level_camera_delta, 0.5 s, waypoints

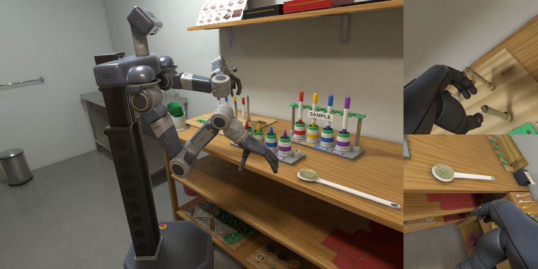R 158 471 843, 0 100 0, 100 0 -7, 96, tips 15 -12 123, 21 106 124, 4 106 125, -13 107 122, -28 104 102. L 178 372 1632, 0 100 0, -76 0 -65, 33, tips 15 -23 125, 24 -71 125, 7 -71 125, -10 -40 66, -22 -39 60. Base. Camera 602, -3 36 93, 100 9 0

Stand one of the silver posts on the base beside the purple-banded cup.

R500500500 L499571499500499500499t500500500i500500500m500500500l501500500 B500500500
